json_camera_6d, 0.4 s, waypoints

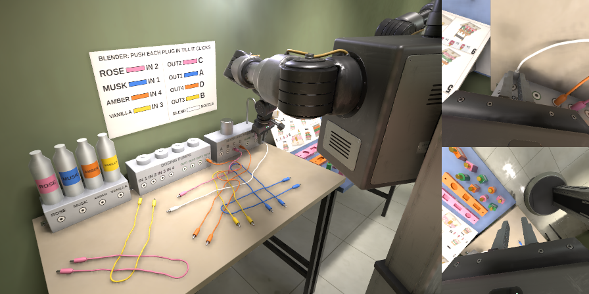R 534 -105 939, 2 89 45, 22 44 -87, 26. L 196 -31 1249, 1 70 72, -75 48 -45, 12. Camera 590, -2 -89 -45
{"right": {"position": [0.534, -0.105, 0.939], "rotation": [0.976, -0.115, 0.184, 0.216, 0.435, -0.874], "gripper": 0.026}, "left": {"position": [0.196, -0.031, 1.249], "rotation": [0.657, 0.534, -0.533, -0.754, 0.478, -0.451], "gripper": 0.012}}

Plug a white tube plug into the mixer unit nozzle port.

{"right": {"position": [0.534, -0.105, 0.939], "rotation": [0.976, -0.115, 0.183, 0.215, 0.435, -0.874], "gripper": 0.026}, "left": {"position": [0.195, -0.030, 1.252], "rotation": [0.658, 0.533, -0.533, -0.753, 0.478, -0.452], "gripper": 0.000}}
